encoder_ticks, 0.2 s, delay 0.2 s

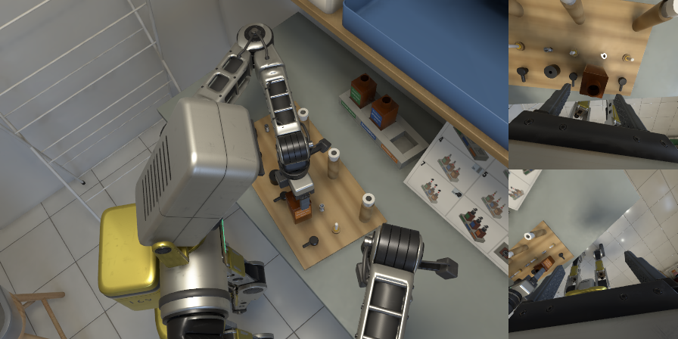R joints 128 38 -99 104 -58 97 -114, 379 -138 1209, 0 0 -100, 0 -100 0, 110. L joints 91 56 -96 142 87 -87 100, 274 172 996, 0 0 -100, 25 -97 0, 79. Torso joints 467. Base. Camera 242 -325 2049, -6 48 -88, 98 -12 -13
3504,2481,922,3229,1392,3155,746,110,3088,2683,959,3659,3039,1062,3188,79,467,0,0,2048

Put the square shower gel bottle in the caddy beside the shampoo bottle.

3504,2481,922,3229,1392,3155,746,110,3036,2676,921,3652,2952,1088,3185,79,467,0,0,2048
